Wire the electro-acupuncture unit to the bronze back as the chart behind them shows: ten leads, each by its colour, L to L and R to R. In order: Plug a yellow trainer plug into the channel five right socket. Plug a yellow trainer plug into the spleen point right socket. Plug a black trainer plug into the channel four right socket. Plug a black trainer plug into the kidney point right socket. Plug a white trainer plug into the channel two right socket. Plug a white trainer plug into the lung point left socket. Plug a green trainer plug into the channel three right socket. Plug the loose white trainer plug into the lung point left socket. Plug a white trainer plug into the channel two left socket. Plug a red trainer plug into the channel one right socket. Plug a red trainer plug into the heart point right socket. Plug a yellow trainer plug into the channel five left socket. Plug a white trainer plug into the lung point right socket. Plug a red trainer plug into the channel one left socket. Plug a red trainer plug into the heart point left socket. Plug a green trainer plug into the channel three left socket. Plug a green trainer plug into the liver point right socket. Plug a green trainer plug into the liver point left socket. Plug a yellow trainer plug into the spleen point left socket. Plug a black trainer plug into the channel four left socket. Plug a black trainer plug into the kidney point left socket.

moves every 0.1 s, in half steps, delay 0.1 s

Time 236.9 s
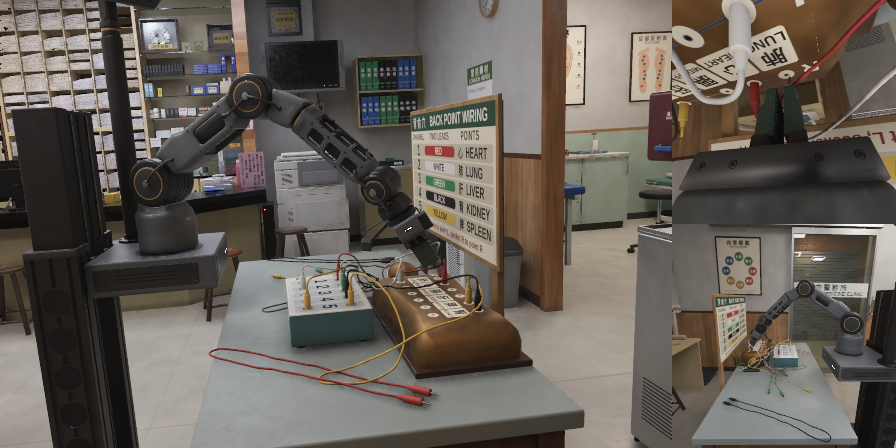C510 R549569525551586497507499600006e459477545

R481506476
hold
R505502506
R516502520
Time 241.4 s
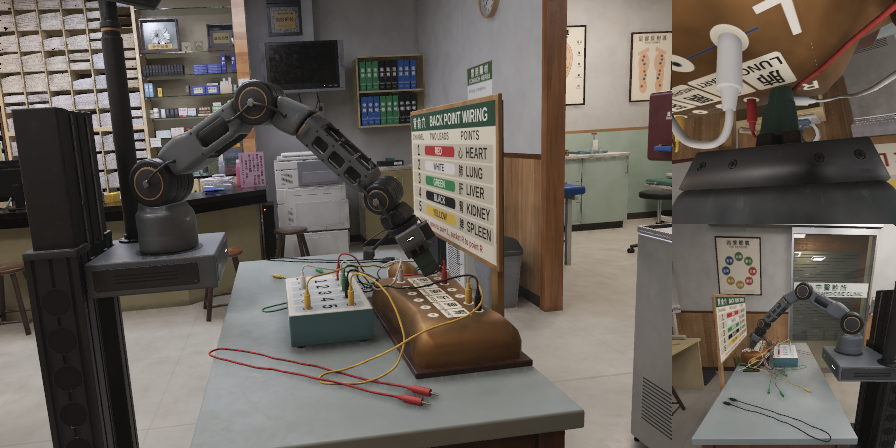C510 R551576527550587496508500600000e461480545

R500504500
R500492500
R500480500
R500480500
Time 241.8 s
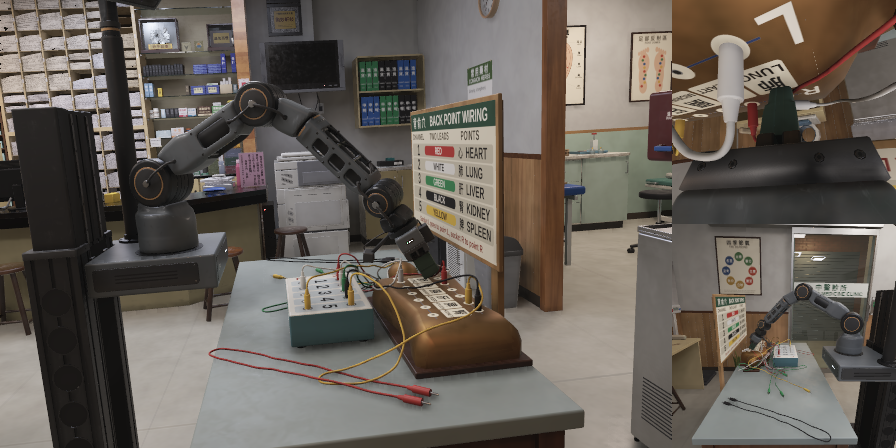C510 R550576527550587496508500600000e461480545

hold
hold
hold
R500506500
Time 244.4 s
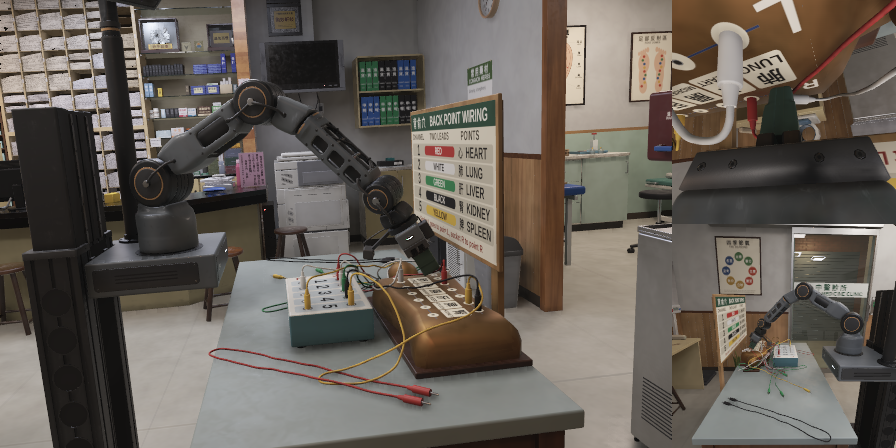C510 R550575527550587496508500600000e461480546

R500492500
hold
hold
hold
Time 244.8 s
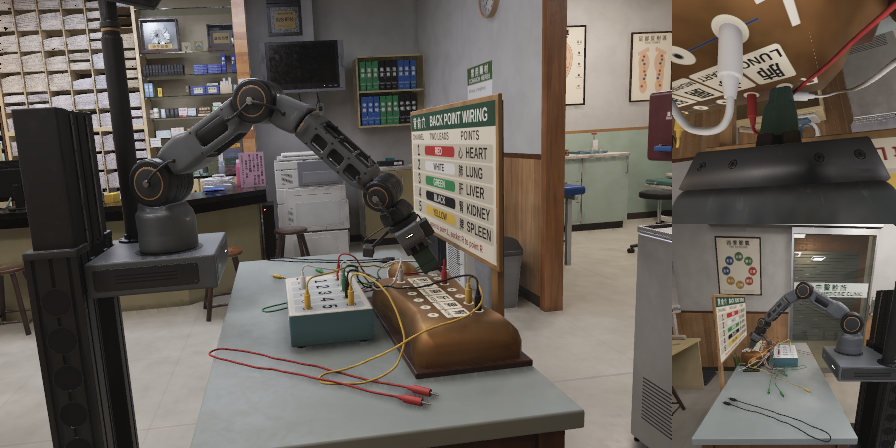C510 R550574527550587496508500600000e460479546

hold
R496490501
R490478500500500500528
R484468500
R483462501
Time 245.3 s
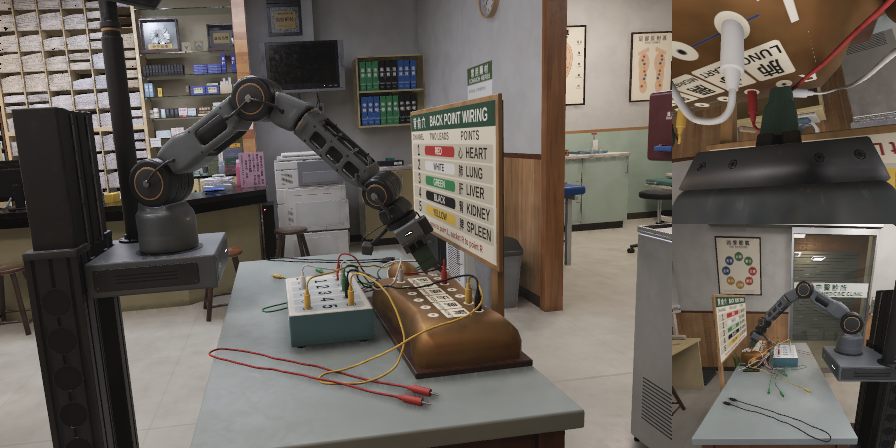C510 R549571527550587496508500600000e459477546

R480458503
R478456502
R480460501
R484468500
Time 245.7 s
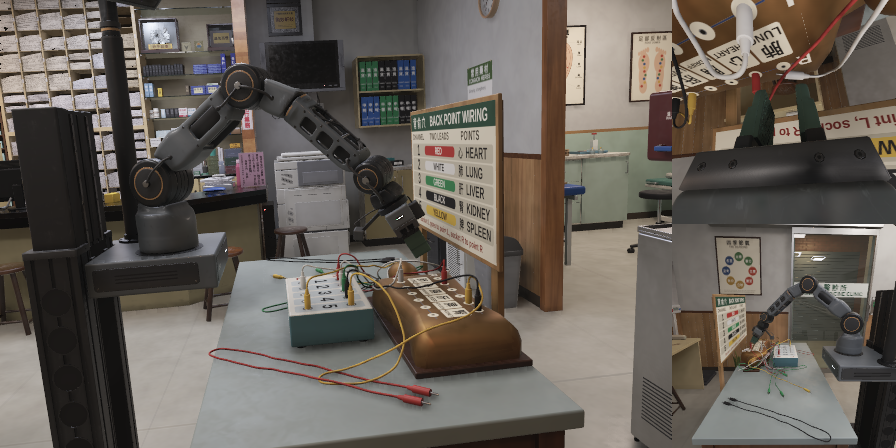C510 R545562527550586496508500600028e454470547

R493484501
hold
R500500500
hold
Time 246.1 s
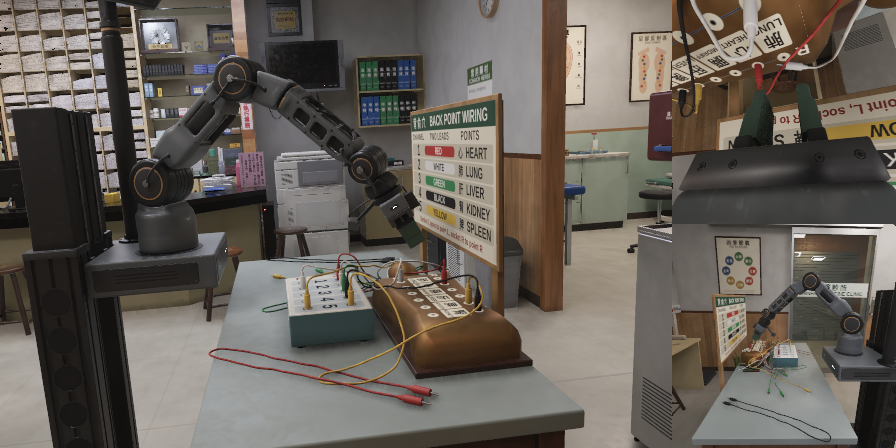C510 R543558527550586496508500600028e451467547

R501498502
R503490510501498504500
R505484522504498512500
R509500547505496522500
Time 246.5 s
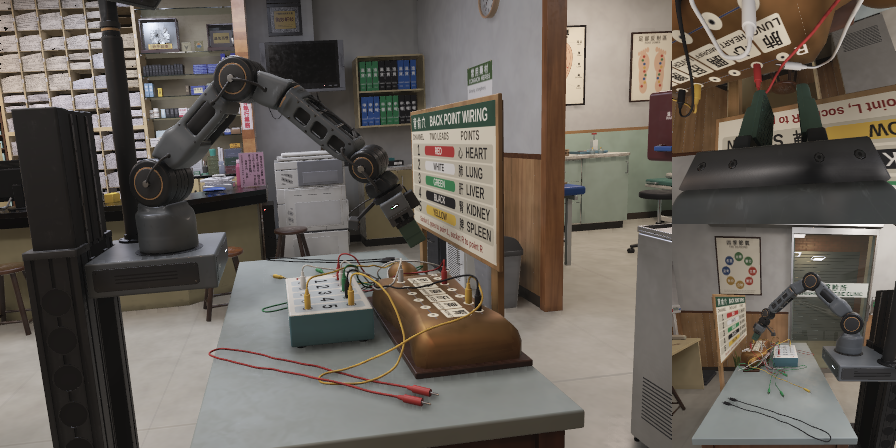C510 R543557528549587497507500600028e451467548

R514526566503492533500
R515548564500494536500
R511556550499498531500
R504550530497500522500
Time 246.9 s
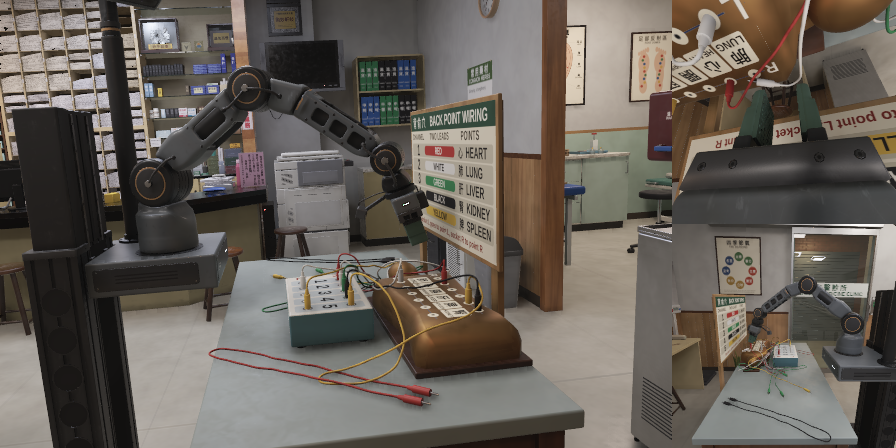C510 R546562540529596500503499600028e458473552

R501540514498500514497
R501532504
R500530500501500502497
R500528500500500500497
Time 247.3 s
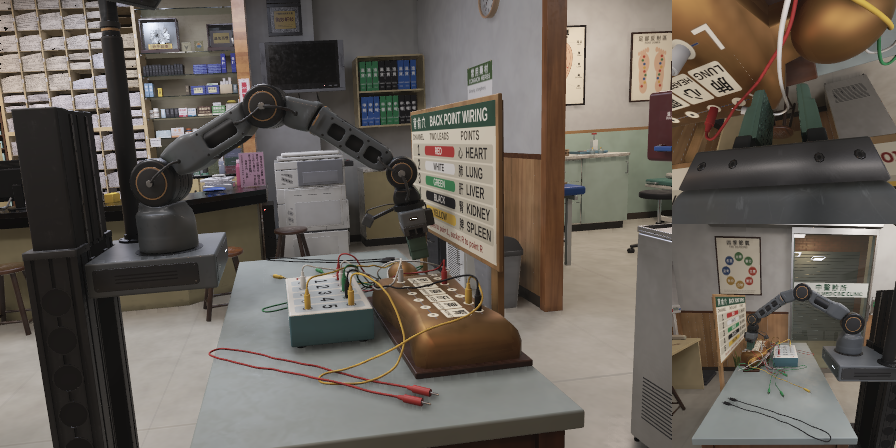C510 R546571544517598500503500600028e464482554

R500524500
R500516500500500500475
hold
hold
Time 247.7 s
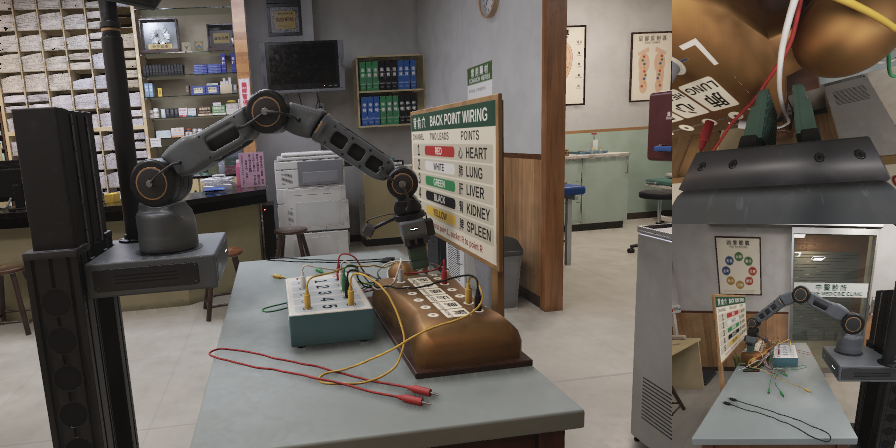C510 R546576544517599500503500600016e465485554

hold
hold
hold
hold
R493488501
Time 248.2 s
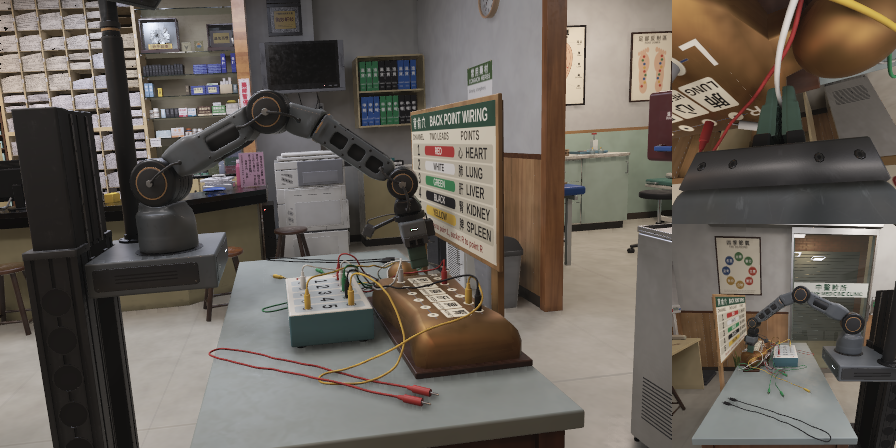C510 R546576544517598500504500600003e465485554

R487472500
R480454501
R472446504
R469442509
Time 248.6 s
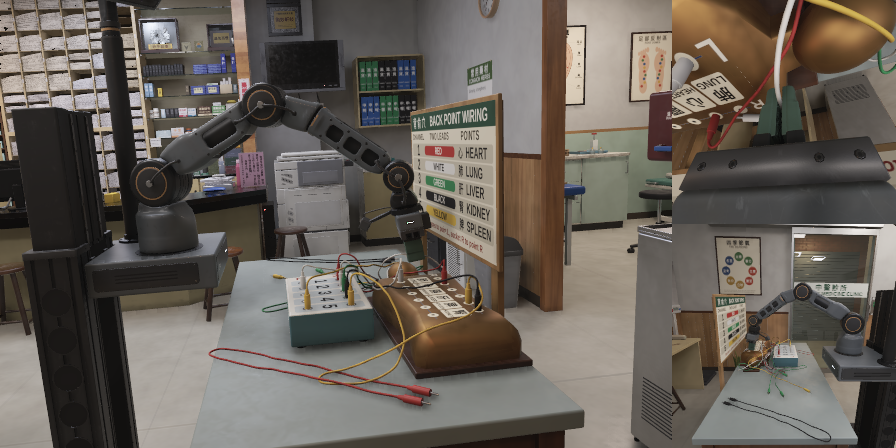C510 R544571544518598500504500600003e462480554

R467442516
R466446525500496500500
R466450532500490500500
R464456539500484503500
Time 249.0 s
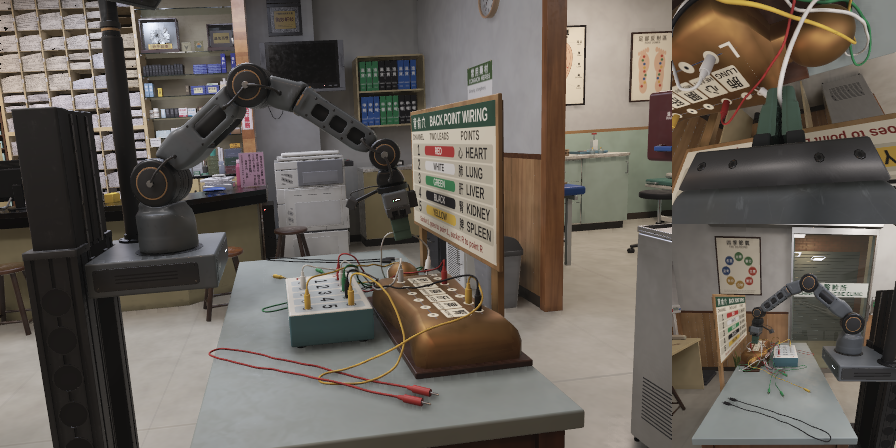C510 R537558548518598500502500600003e454468556

R465464546500480503500
R467474555500474500500
R470484559500470500500
R472494561501466502500
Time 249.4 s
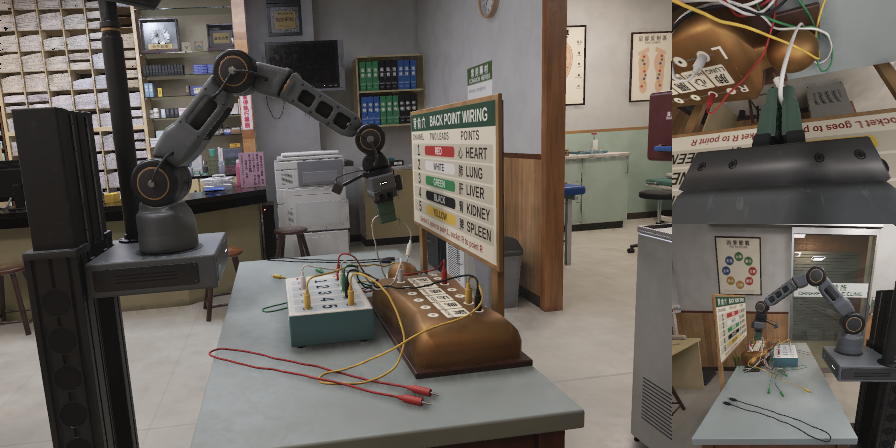C510 R529550558517598502487500599003e446461560

R474502564501464502500
R478510566500464500500
R483516565500464500500
R486520562501464502500
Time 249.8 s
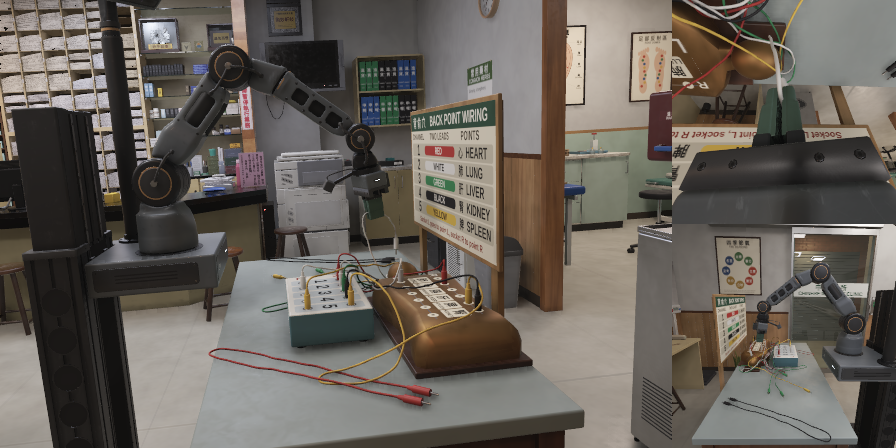C510 R524551572516599506462500592003e443458565

R487524561501466502500
R490528564502466499500
R491532563502466499500
R493532562500468500500
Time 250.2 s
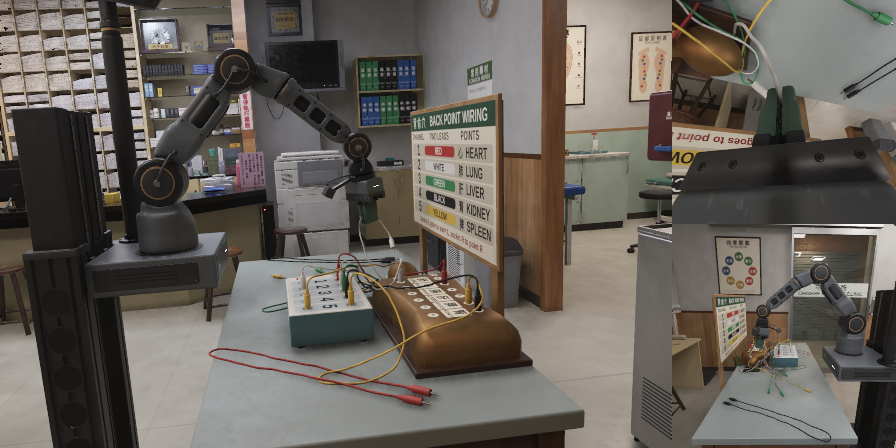C510 R521556586514599510439500579003e445460570

R496532559500472500500
R498534558500474500500
R496536557501478502500
R498536555502484499500
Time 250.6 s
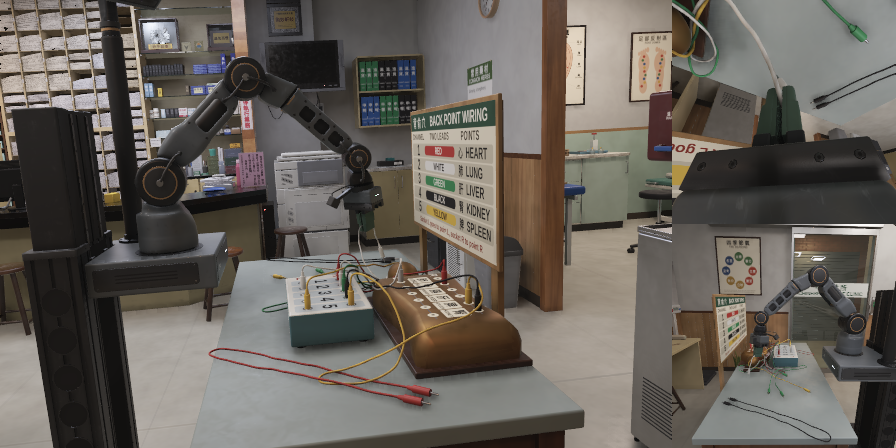C510 R520563599511599513423500563003e448464576

R500534551502490499500
R501524537500494500500
R500514523
R500506510
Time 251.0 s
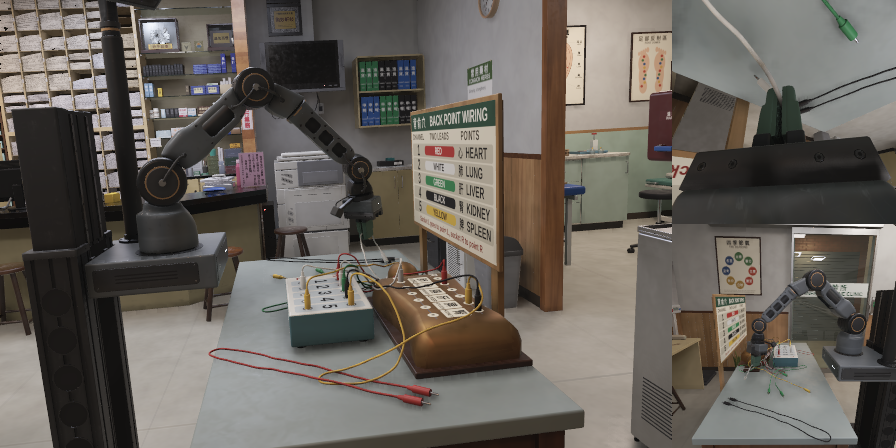C510 R520570610510599514417500556003e452469581

hold
hold
hold
hold
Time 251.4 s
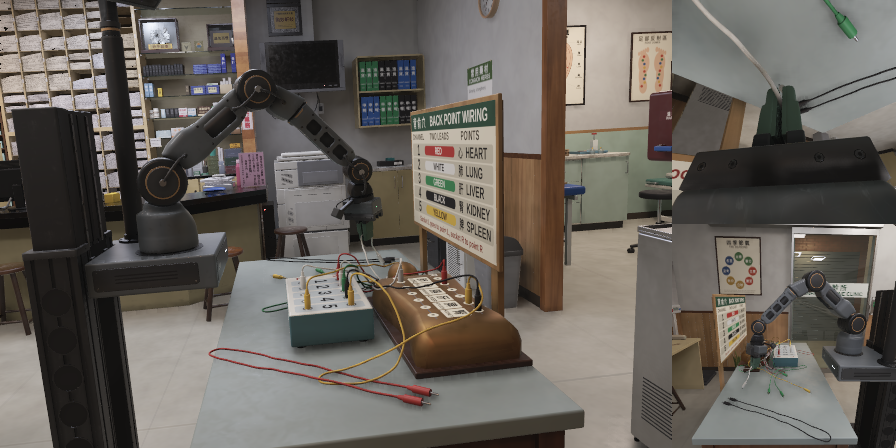C510 R520571611510599514417500556003e452470582

hold
hold
hold
R498514497
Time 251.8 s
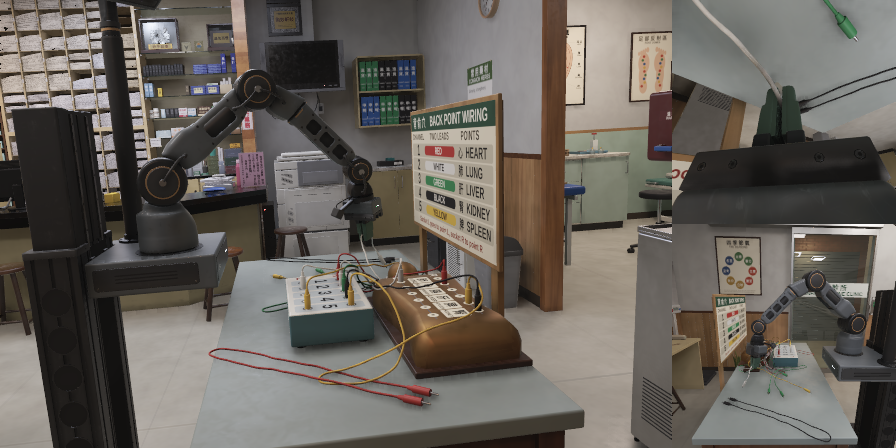C510 R520571611510599514417500556003e452470582

R495530494
R493538488
R489540483
R485542478
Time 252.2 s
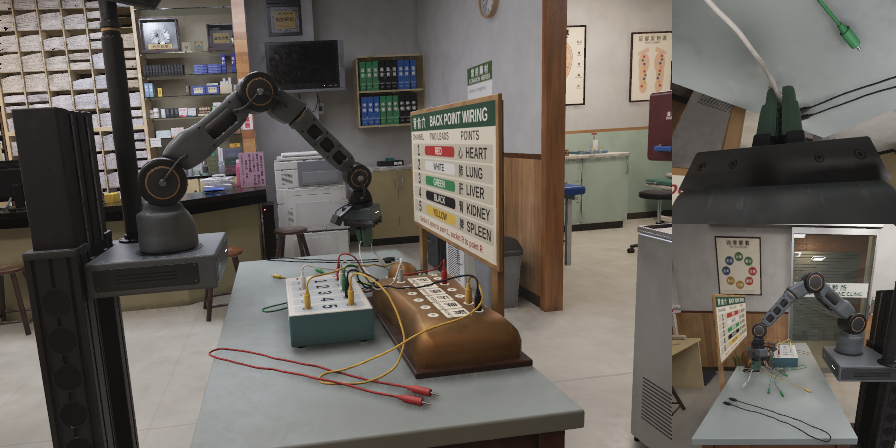C510 R519576610510599514417500556003e454471582

R484540477
R484538477
R483538475
R483538475
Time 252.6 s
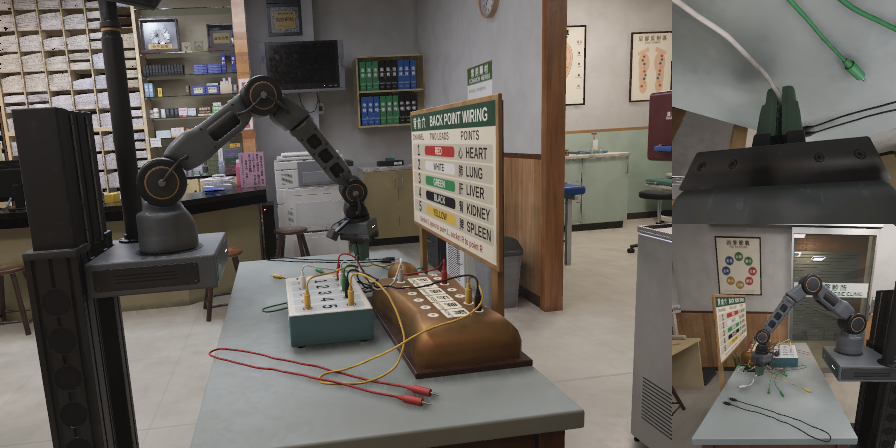C510 R515585605510599514417500556003e456474581

R484538477
R485534481
R490526485500500500523
R495514491
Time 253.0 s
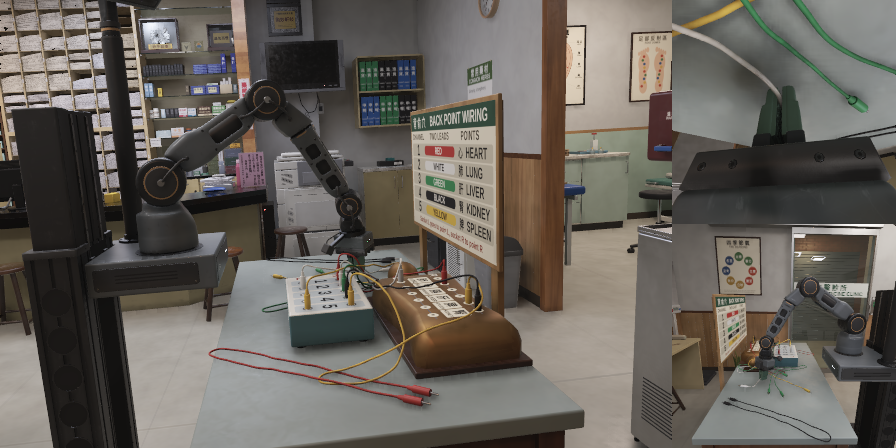C510 R512594600510599514417500556003e459477580

R498504497
hold
hold
hold
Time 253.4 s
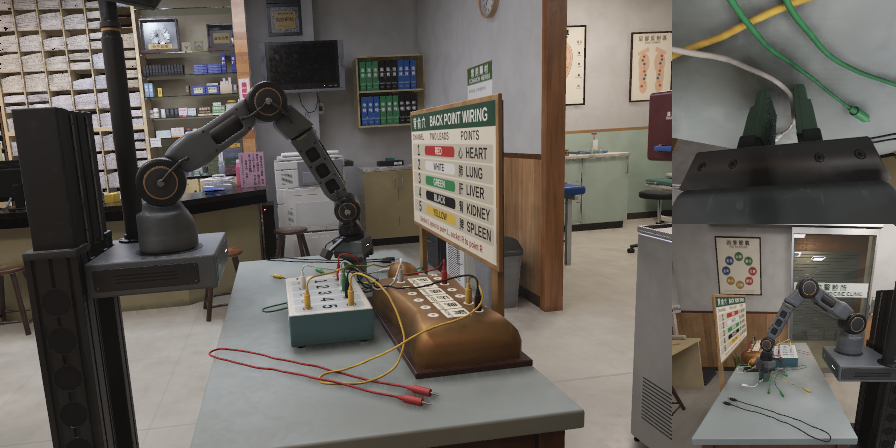C510 R511595599510599514417500556026e459477579

R500496500500500500508
R499482498
R496466495
R494452492
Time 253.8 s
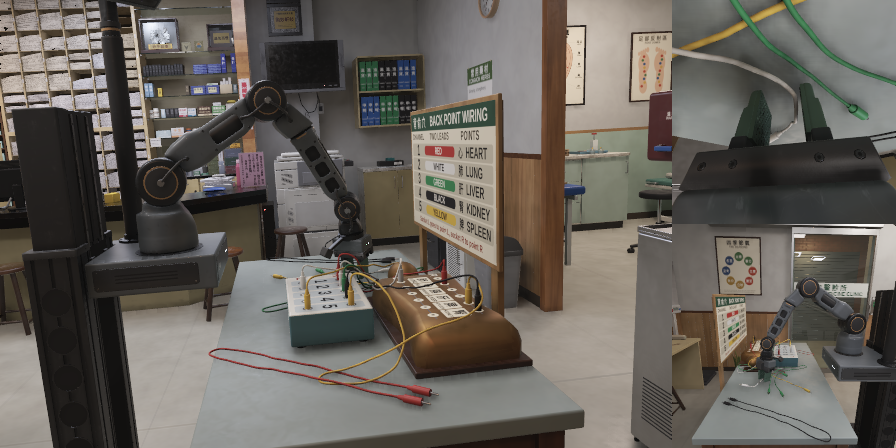C510 R511594599510599514417500556034e458476579

R494446492
R497450492
R495462494
R498480497
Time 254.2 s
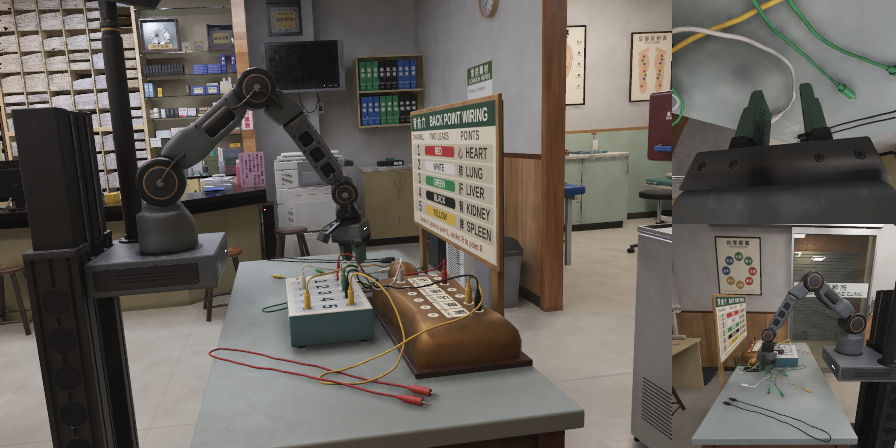C510 R510583597510598514417500556034e453469577

hold
hold
hold
R500488500496494498503
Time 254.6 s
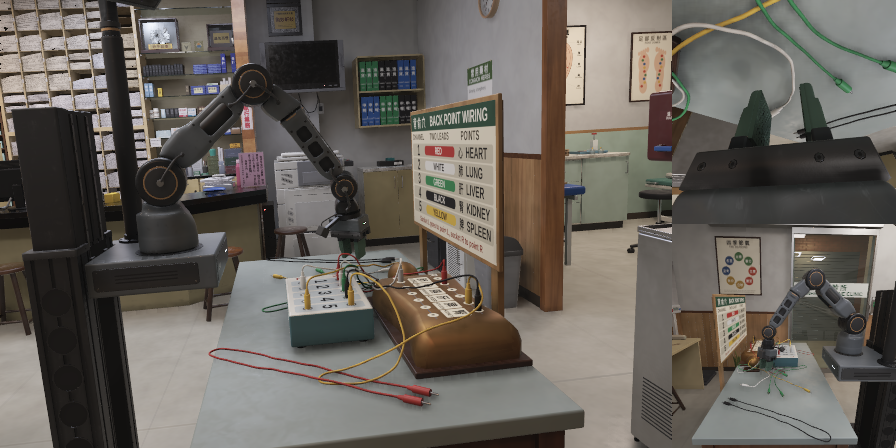C510 R510580597510599514417500556034e452467576

R502476499491486495500
R504466502485476491500
R508462504478466489500
R515462506470458485500
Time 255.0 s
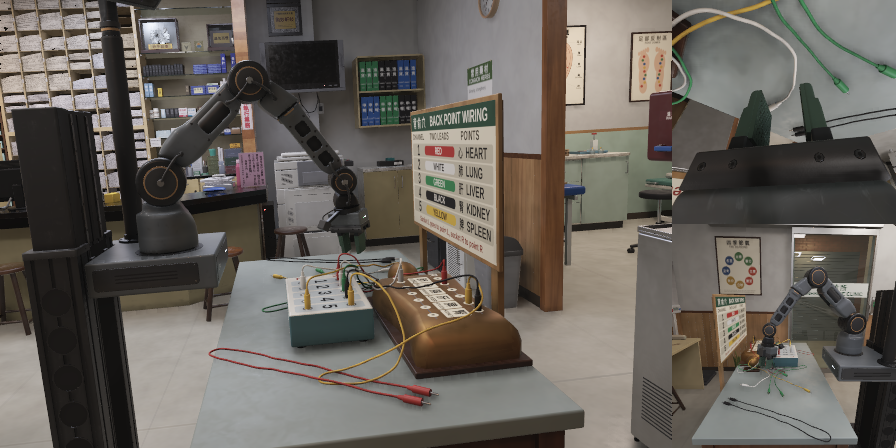C510 R510576597512599509412507547037e449465577

R520464509466454483500
R523468513464452483500
R523474513461452483500
R524480514459452484500
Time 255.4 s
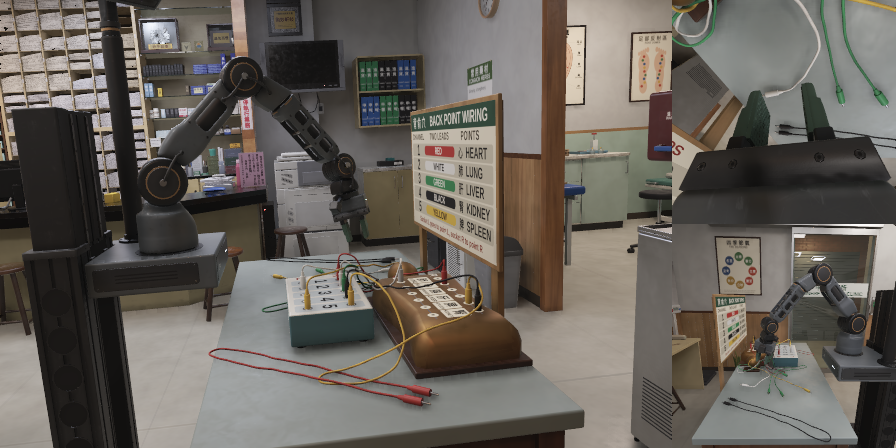C510 R514568599524597491404525512037e445462581

R527486514459452484500
R527490514458452482500
R526492517459452481500
R528496519459452481500
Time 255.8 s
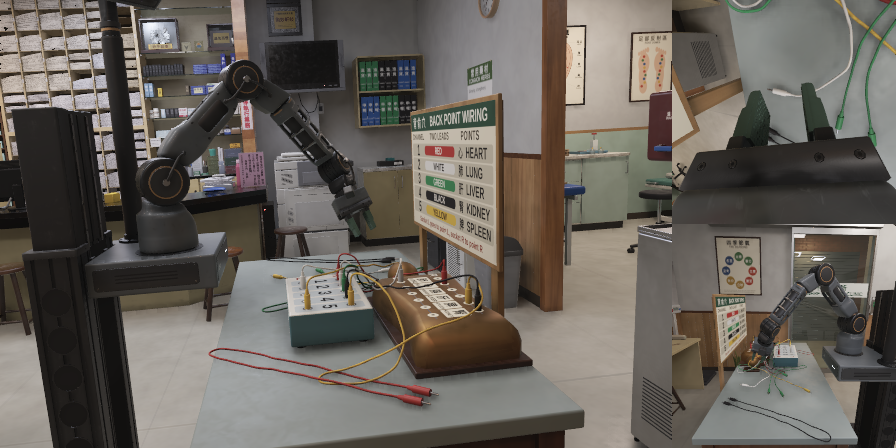C510 R520565602542587473411533468037e444463587

R528502519459452481500
R529508520462452481500
R527514522462452481500
R526522523465450482500
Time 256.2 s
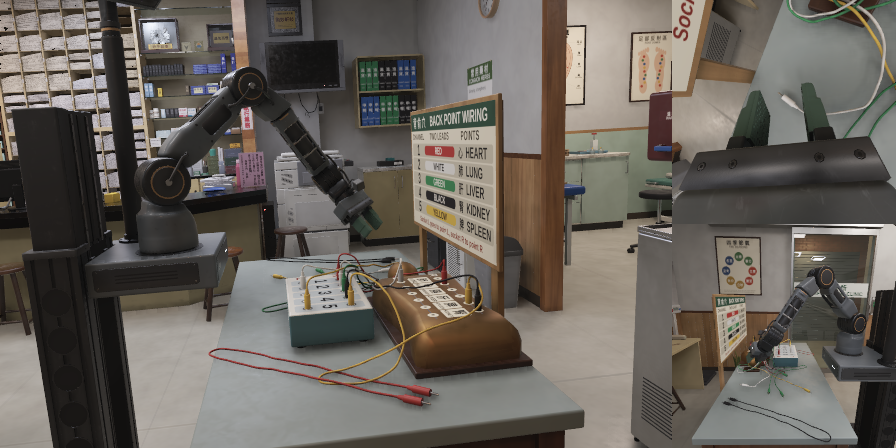C510 R526565606564570469434529430037e445467592

R527534524466448483500
R524548524468448485500
R520560522471450490500
R512566516478458495500
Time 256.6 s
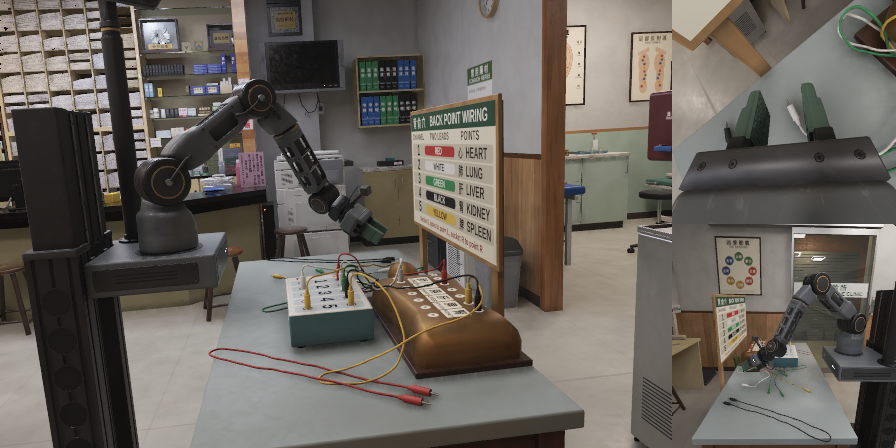C510 R532572611582554480469513406037e450475596

R509564508485468497500
R505548503492480499500
R500530500496490501500
R499512498
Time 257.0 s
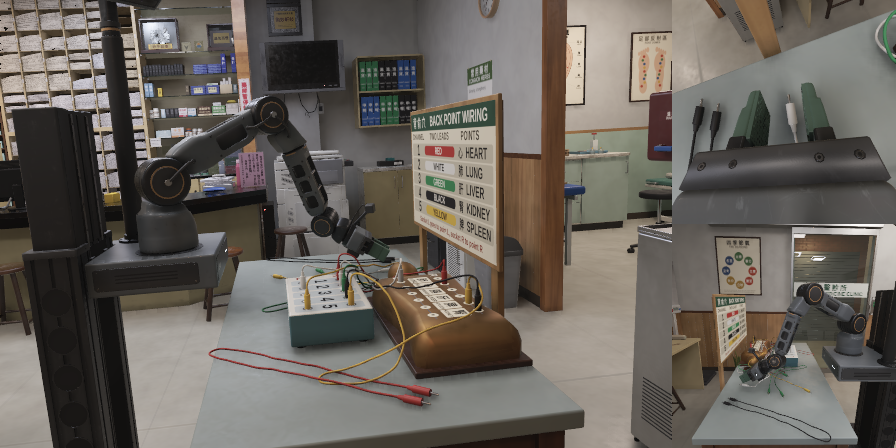C510 R534585614586550494493501400037e457485597

R499504498500498500500
hold
hold
R499510498500500500488
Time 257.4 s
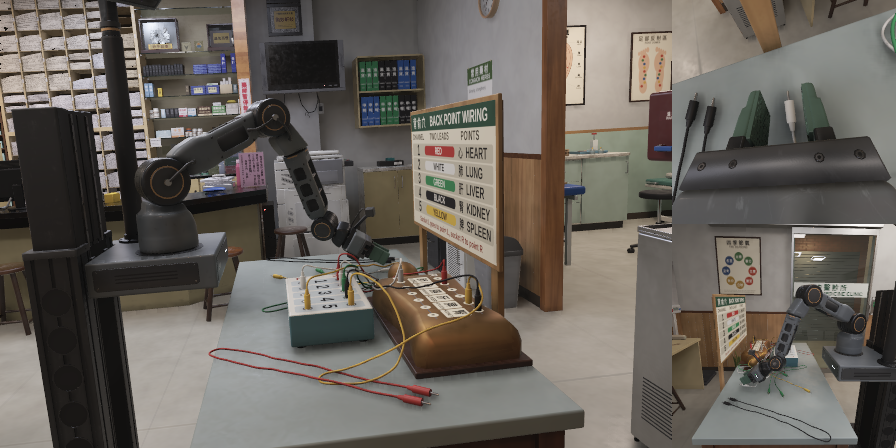C510 R534586614586550496495500400037e457486597

R498522497500498500500
R499526498
R499524498
R500522500
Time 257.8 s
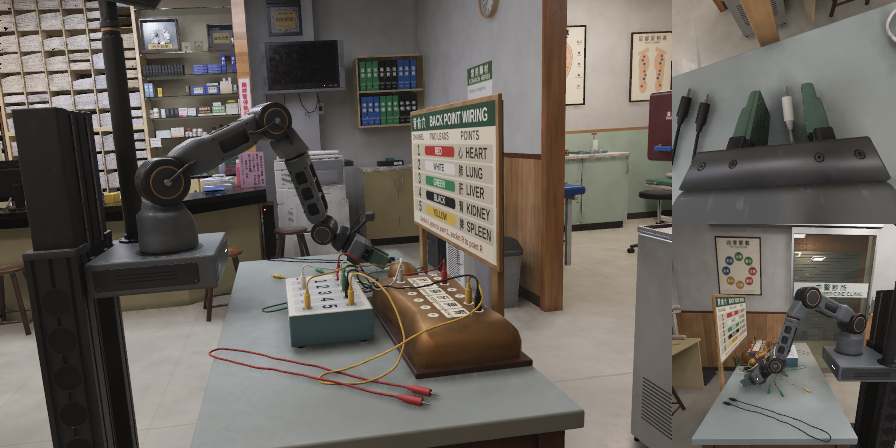C510 R533590614586550496496500400037e458489598

R500518500
R500510500
R500506500500500500476
hold
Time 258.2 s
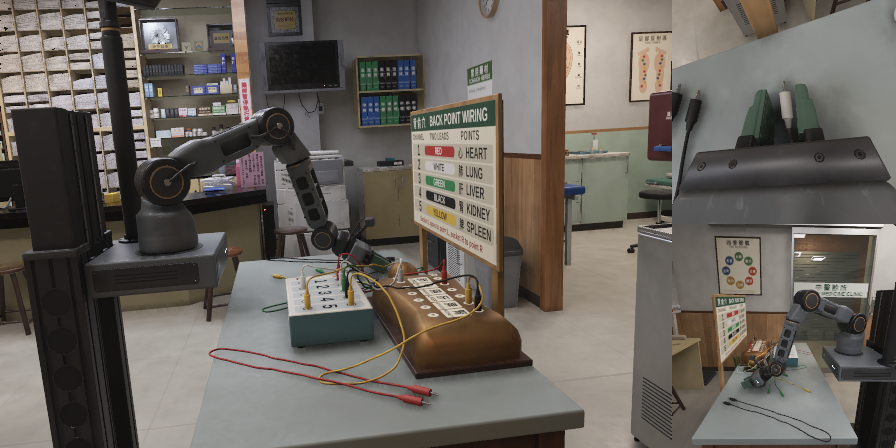C510 R533593614587550497496500400025e460492598

R501506494
hold
hold
hold
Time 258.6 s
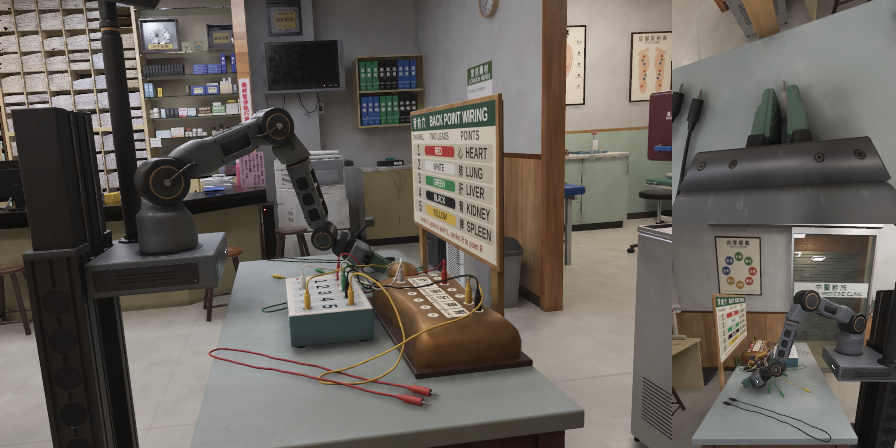C510 R533593614587549497496501400011e460492598

R499486496
R501464494500504503500
R503432488508516501500
R504414476518532501500
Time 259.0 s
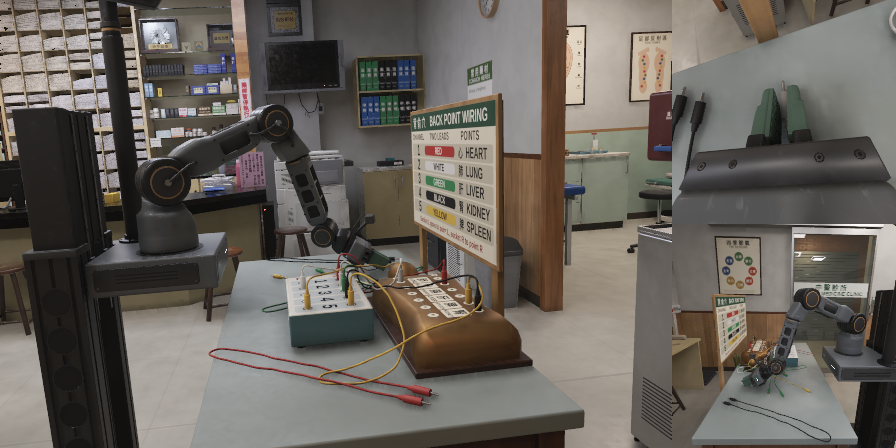C510 R533590613586550496495500400011e458488598

R505414458528546500500
R507422441532554502500
R508436433535558503500
R508446430537558504500
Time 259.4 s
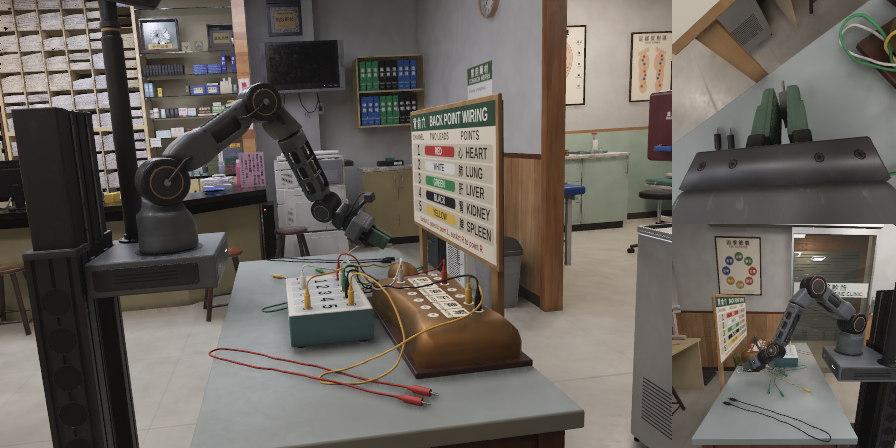C510 R534572605582553480465519408011e452475593

R508456427539556505500
R508464427541554503500
R507470428541554500500
R508472430541554500500
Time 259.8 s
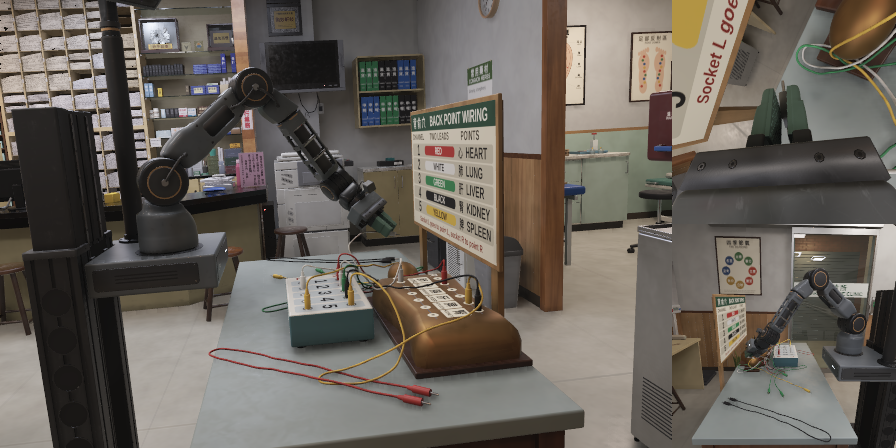C510 R536562589569564466432541439011e449467585

R508476430541554500500
R508482430542552498500
R508484430542552495500
R507486431542552495500
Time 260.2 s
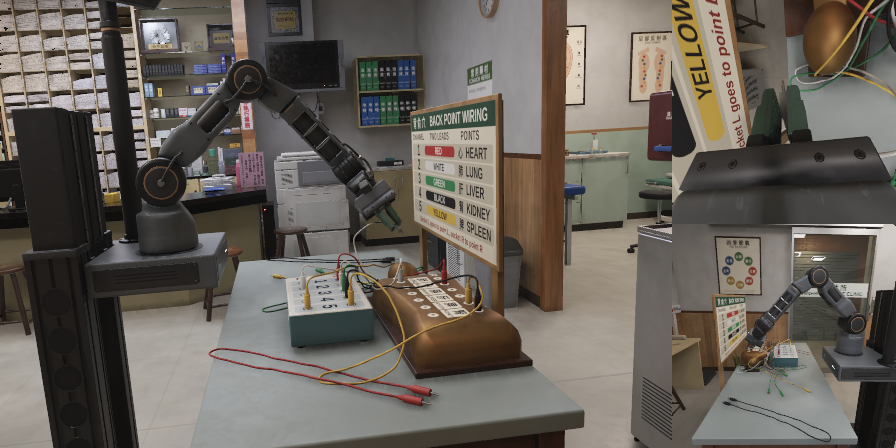C510 R537557574555575463417554486011e449464576

R508490433543552494500
R509492431545550492500
R511494433544550491500
R511498433543550489500
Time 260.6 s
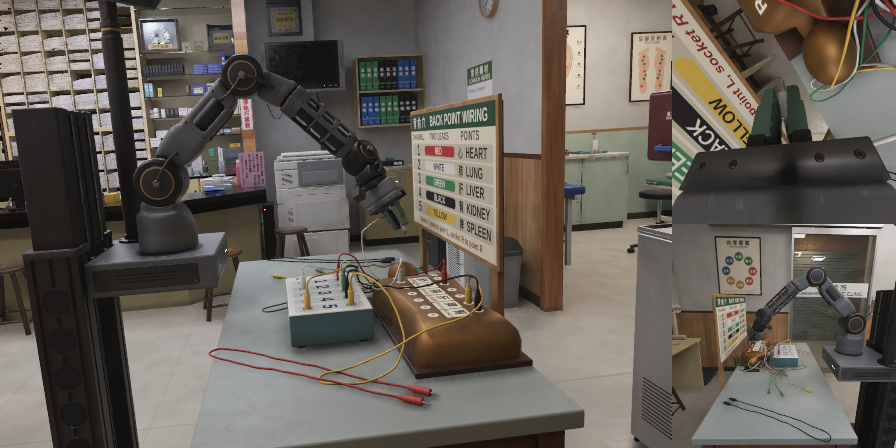C510 R539555559546584471424554536011e449463567

R509502434541552488500
R509506434541552488500
R510510436541550488500
R512516437541550488500
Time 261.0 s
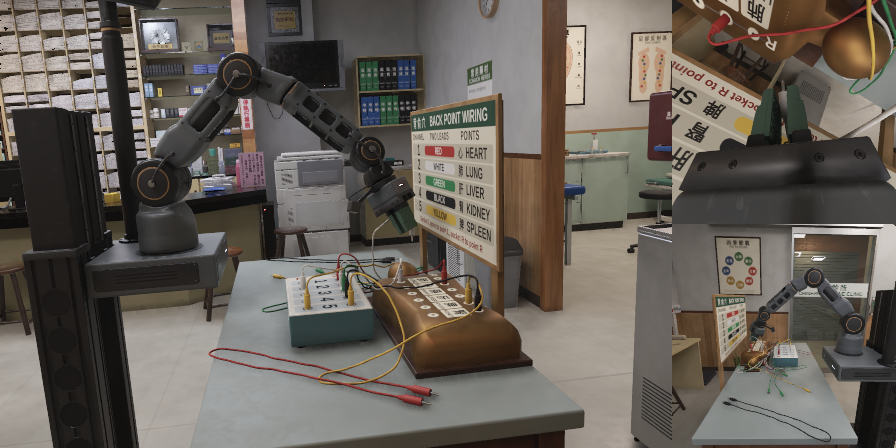C510 R541555544544588481450541577011e450464558

R510524441541552488500
R509530447540550486500
R506536459533544490500
R504538473528534493500
